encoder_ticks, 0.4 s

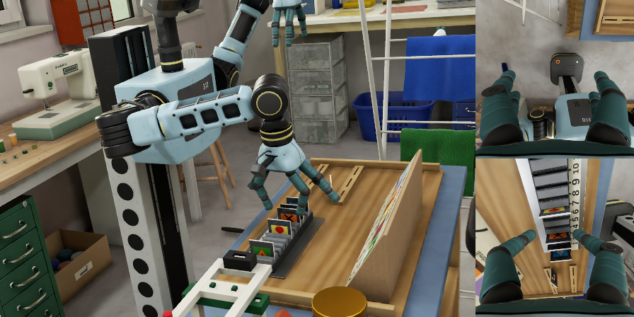R joints 115 63 -105 79 -74 97 25, 510 -388 86, 1 13 -99, -99 15 1, 53, tips 19 -35 131, 19 34 131, -19 92 115, -19 -92 115. L joints 160 37 -114 93 -35 109 -36, 341 161 310, 0 0 -100, 0 -100 0, 112, tips 19 66 131, 19 -66 131, -19 -66 131, -19 66 131. Torso joints 524. Base. Camera 891 -1329 560, -43 84 -35, 90 41 -12
3361,2760,853,2942,1212,3152,2332,53,19,-35,131,19,34,131,-19,92,115,-19,-92,115,3866,2467,753,3110,1648,3291,1642,112,19,66,131,19,-66,131,-19,-66,131,-19,66,131,524,0,0,2048

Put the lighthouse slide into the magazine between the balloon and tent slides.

3391,2634,830,3002,1235,3067,2896,52,19,-35,131,19,34,131,-19,91,116,-19,-91,116,3866,2467,753,3110,1648,3292,1641,112,19,66,131,19,-66,131,-19,-66,131,-19,66,131,524,0,0,2048
